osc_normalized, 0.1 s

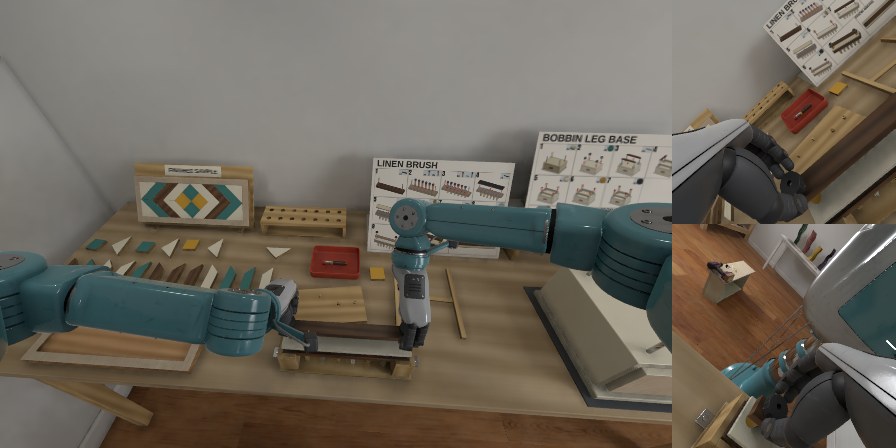R 387 -121 923, -1 1 -100, -100 4 1, 31, tips 15 24 124, 21 70 125, 4 70 125. L 392 114 925, 0 -1 -100, -100 0 0, 31, tips 15 -24 124, 22 -69 126, 4 -70 125. Base. Camera 134 5 1424, 74 4 -67, 5 -100 0

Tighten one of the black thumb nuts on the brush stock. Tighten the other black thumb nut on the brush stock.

[-0.001, 0.005, -0.002, 0.001, 0.009, 0.254, 0.37, 0.000, 0.000, 0.000, 0.000, 0.000, 0.000, 0.000, 0.000, 0.000, -0.004, 0.004, -0.005, 0.005, 0.000, 0.247, 0.37, 0.000, 0.000, 0.000, 0.000, 0.000, 0.000, 0.000, 0.000, 0.000, 0.000, 0.000, 0.000]
